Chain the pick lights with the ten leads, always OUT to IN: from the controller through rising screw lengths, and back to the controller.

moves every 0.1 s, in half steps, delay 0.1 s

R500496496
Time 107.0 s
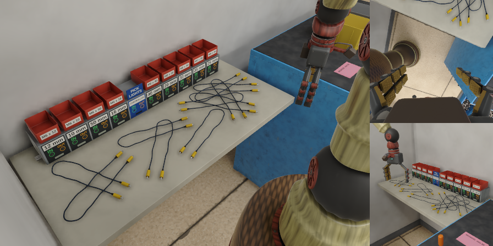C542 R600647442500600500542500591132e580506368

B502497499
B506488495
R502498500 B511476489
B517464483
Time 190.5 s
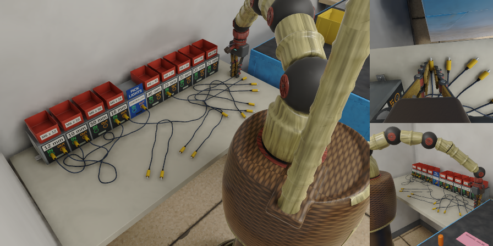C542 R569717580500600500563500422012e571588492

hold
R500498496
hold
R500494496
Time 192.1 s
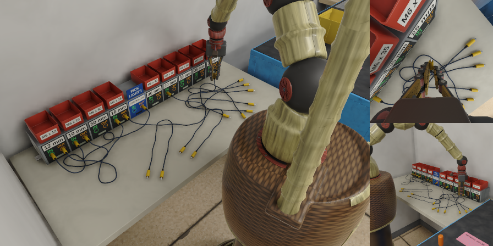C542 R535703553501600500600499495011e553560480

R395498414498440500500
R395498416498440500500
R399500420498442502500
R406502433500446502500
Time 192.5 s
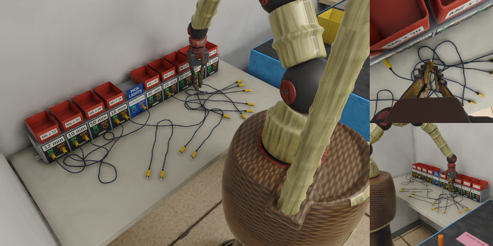C542 R514704536501600500593499538011e540554473

R422512464500456502500
R438520498500466500500
R459520516498478502500
R475514517500486502500
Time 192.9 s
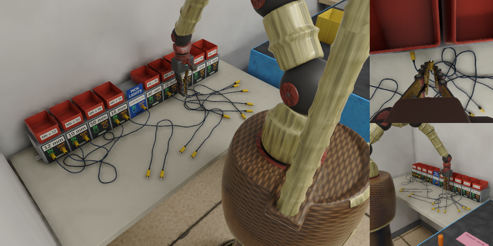C542 R498707531501600500577499563011e530556469

R491504511
hold
R502494496
hold
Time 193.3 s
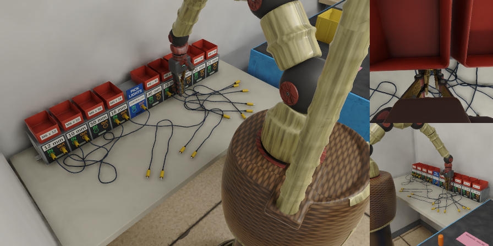C542 R496709533500600500575500566011e528560471

hold
R496504502494498494500
R492508504489496491500
R490510505492498492500
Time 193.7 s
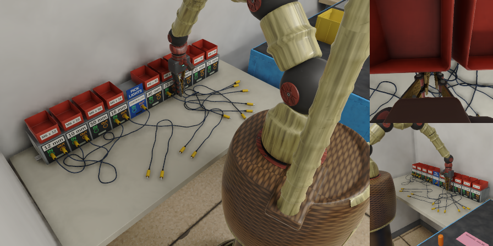C542 R496709533502600497574500567011e527561471

R492502504
R494496502500500500500
R494492502
hold
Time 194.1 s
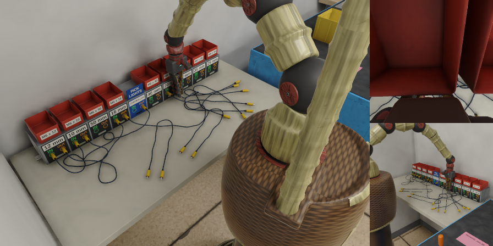C542 R494711534505600495574500567011e525565473

R496494502502500502500
R498490502504500504500
R498484500506500506500
R500478498508500506500
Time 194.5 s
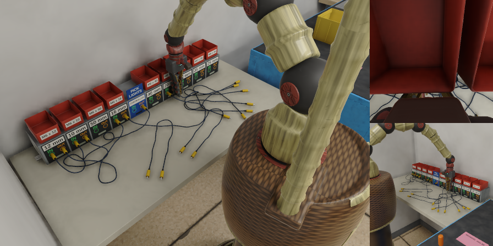C542 R494710535503600496574500567011e526565473

R502476498508500508500
hold
hold
R498494502
